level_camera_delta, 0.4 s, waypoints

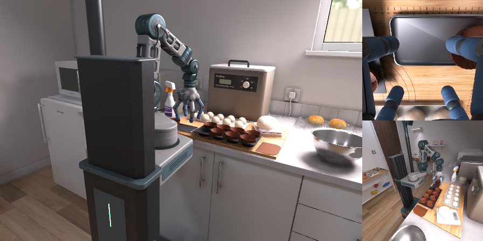R 48 351 1153, 1 100 0, -23 0 97, 89, tips 0 -54 157, 54 0 157, 0 54 158, -55 0 158. Base. Camera 1281, 1 31 95, 100 -2 0

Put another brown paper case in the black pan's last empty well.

R423501519500500501501t500500500i500500500m500501500r499500500 B500500500
